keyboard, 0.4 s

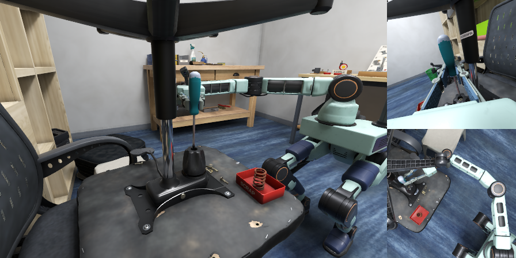R 1 101 498, 8 1 -100, -100 -2 -8, 21. Base. Camera 886, 0 33 94, 100 0 0

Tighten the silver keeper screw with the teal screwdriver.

> d1 f12 s2 e5 x21
